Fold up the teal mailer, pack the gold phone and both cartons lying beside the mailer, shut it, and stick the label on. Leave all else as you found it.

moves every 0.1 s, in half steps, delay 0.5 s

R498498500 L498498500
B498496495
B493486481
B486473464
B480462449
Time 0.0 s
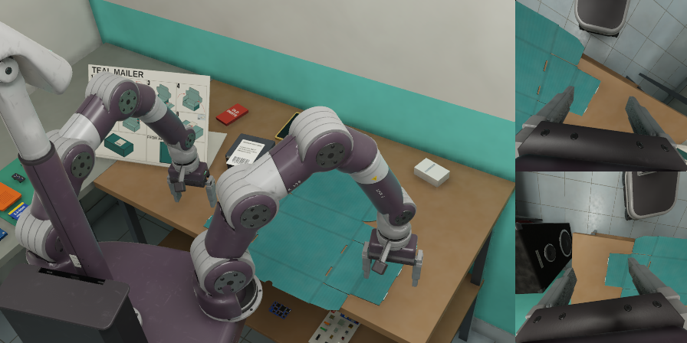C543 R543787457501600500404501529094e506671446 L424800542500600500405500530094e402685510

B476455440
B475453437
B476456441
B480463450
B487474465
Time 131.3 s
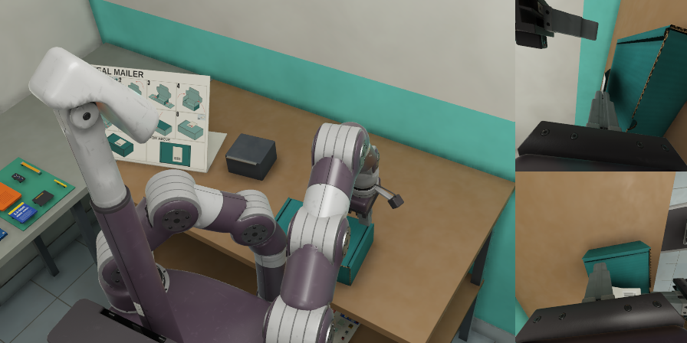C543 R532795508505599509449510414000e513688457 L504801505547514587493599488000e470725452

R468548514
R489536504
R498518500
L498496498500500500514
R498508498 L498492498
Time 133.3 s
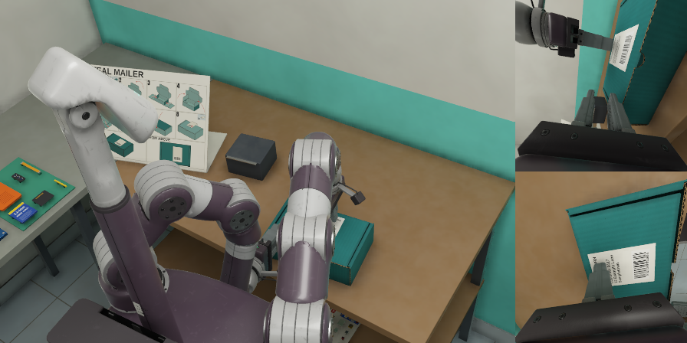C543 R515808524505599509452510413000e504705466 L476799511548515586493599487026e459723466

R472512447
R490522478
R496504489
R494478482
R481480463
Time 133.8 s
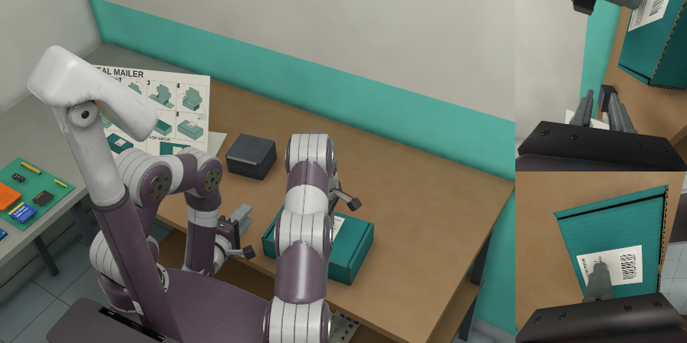C543 R511807516505599510452511413000e502699464 L461792521548514587493599488030e443718482

R472494449
R479514463
R495526487
R500520498
R502500498500500500510
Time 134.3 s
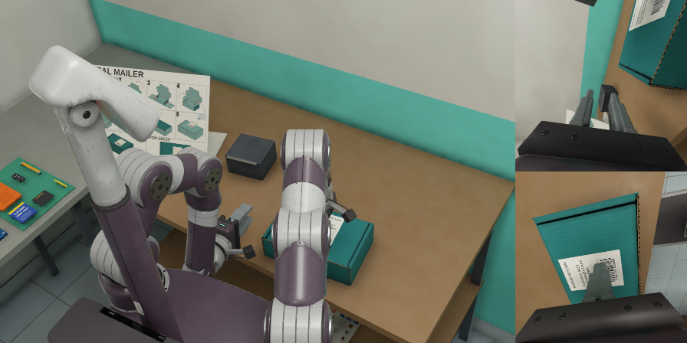C543 R508807509505599510452511413000e500695463 L461792521548513587493599488030e443718482

R506466493
R513432484500500500510
R532430466
R552450446500500500510
R564462438
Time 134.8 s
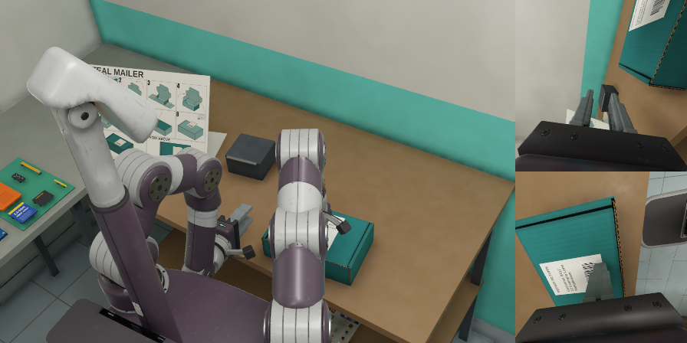C543 R504810503505599510452511413000e498693462 L461792521548513587493599488030e443718482

R566466438498500500510
R566466438
R559468441
R537478461
R513490484
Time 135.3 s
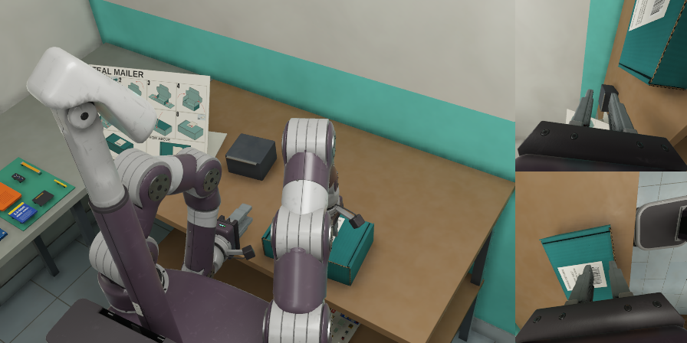C543 R515796493505599510452511413030e504679452 L461792520548513587494599488030e443718482

hold
hold
hold
hold
L501498496
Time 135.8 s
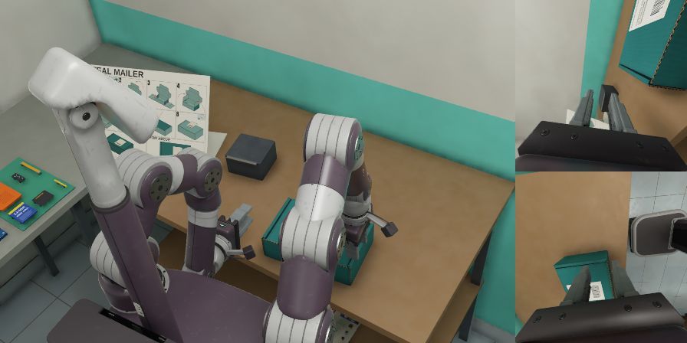C543 R527790482505599510452511413040e511672444 L461792520548513587493599488030e443718482

hold
L500498498
hold
hold
hold
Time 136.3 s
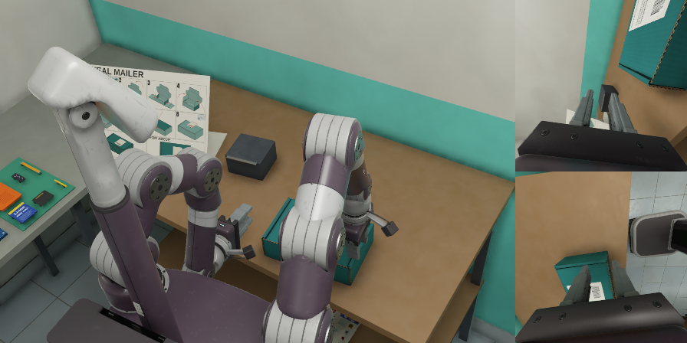C543 R527790482505599509452511413040e511672444 L461792520548513587493599488030e443718482

hold
hold
hold
hold
hold
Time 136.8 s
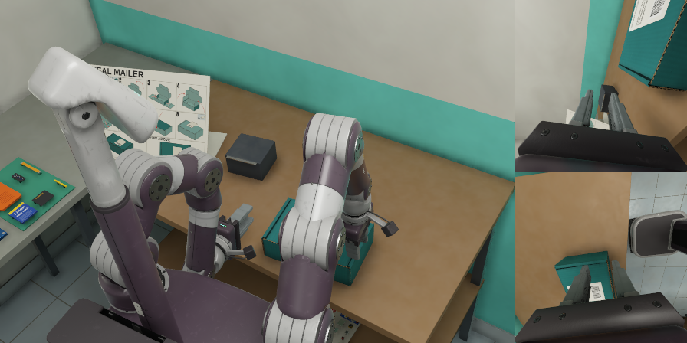C543 R527790482505599509452511413040e511672444 L462792520548513587493599488030e443718482

hold
hold
hold
hold
hold
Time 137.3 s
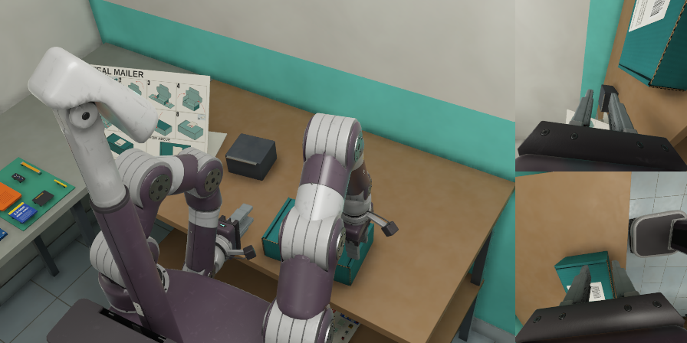C543 R527790482505599509452511413040e511672444 L462792520548513587493599488030e443718482

done
